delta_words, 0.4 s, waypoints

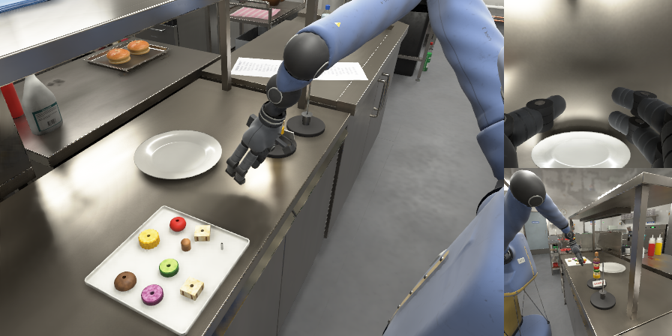R -6 594 805, -30 94 19, -62 -4 -78, 51, tips 0 -37 176, 15 36 178, -15 36 178. Base. Camera 1552, 1 59 81, 100 -1 0

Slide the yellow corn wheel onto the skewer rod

R left 111 up 4 near 100 tipnear 1 ccw 1 tipleft 1 open 1t500500500i500500500m500500500 B500500500
